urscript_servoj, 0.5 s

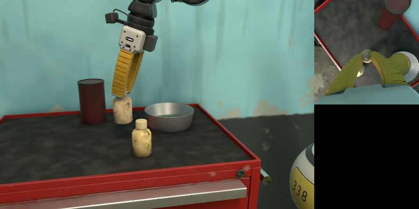R joints 22 15 124 -2 72 4, 554 -219 136, 28 -15 -95, -43 -90 1, 22. Torso joints 176. Camera 583 487 313, -16 -94 -29, -99 17 -1
servoj([0.3811, 0.2683, 2.1590, -0.0345, 1.2526, 0.0683])
rq_move(205)
set_torso([0.176])

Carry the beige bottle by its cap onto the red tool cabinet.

servoj([0.2497, 0.4828, 2.1486, -0.0006, 1.2473, -0.0081])
rq_move(251)
